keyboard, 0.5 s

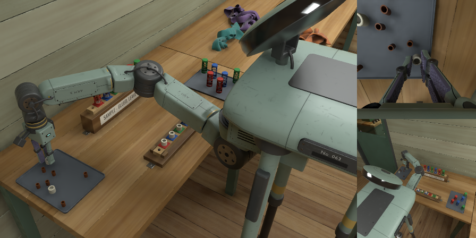R -426 846 827, 0 100 0, -84 0 54, 18. Base. Camera 882, 1 63 77, 100 -1 0

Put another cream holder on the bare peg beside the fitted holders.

> d69 r30 w33 x6
